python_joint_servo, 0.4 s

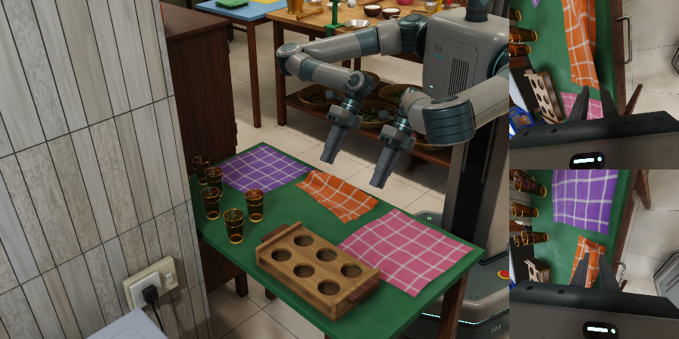R joints 78 34 -92 140 -138 92 0, 521 -81 813, 55 15 -82, -79 -21 -57, 24. L joints 95 20 -112 144 53 -101 50, 472 114 812, 55 14 -82, -79 -21 -57, 24. Torso joints 586. Base. Camera 1282 1109 1648, -33 -78 -52, -90 43 -7
right.servo_j([1.369, 0.590, -1.610, 2.438, -2.407, 1.606, -0.005])
right.gripper.move(0.024)
left.servo_j([1.657, 0.354, -1.956, 2.512, 0.932, -1.771, 0.881])
left.gripper.move(0.024)
torso.move(0.586)
base.move(0.000, 0.000, 0.000)

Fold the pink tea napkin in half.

right.servo_j([1.419, 0.505, -1.556, 2.274, -2.194, 1.577, -0.079])
right.gripper.move(0.037)
left.servo_j([1.711, 0.521, -1.915, 2.449, 1.042, -1.596, 0.667])
left.gripper.move(0.036)
